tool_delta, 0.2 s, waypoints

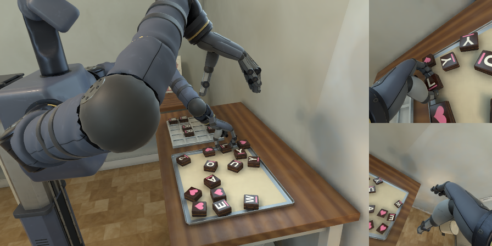R 82 194 606, 0 100 0, 100 0 5, 96, tips 15 -12 123, 21 106 124, 4 106 125, -13 107 122, -28 104 102. L 114 575 1009, 0 100 0, -94 0 -33, 39, tips 15 -20 124, 24 -73 125, 7 -73 125, -10 -41 61, -22 -40 55. Camera 601, -4 41 91, 99 10 0

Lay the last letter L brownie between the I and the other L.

R500500500 L499500487500500500485t501496500i500502500m500502500r500501500l500500500
